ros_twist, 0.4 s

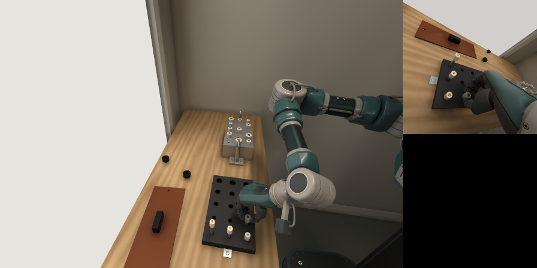R 500 67 912, 0 0 -100, 89 -45 0, 8, tips 16 34 124, 24 59 125, 6 56 125, -10 41 59, -21 40 53. Base. Camera 583 391 1439, 13 -80 -59, -99 -15 -1

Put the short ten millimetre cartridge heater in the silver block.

twist: {linear: {x: 0.008, y: -0.078, z: 0.136}, angular: {x: -0.01, y: 0.00, z: -0.11}}
gripper: {position: 0.000}
thumb: {thumb_x: 0.000, thumb_y: 0.000, thumb_z: 0.000}
index: {index_x: 0.000, index_y: 0.000, index_z: 0.000}
middle: {middle_x: 0.000, middle_y: 0.000, middle_z: 0.000}
ring: {ring_x: 0.000, ring_y: 0.002, ring_z: -0.003}
little: {little_x: -0.001, little_y: 0.001, little_z: -0.002}
cmd_vel: {linear: {x: 0.000, y: 0.000}, angular: {z: 0.000}}
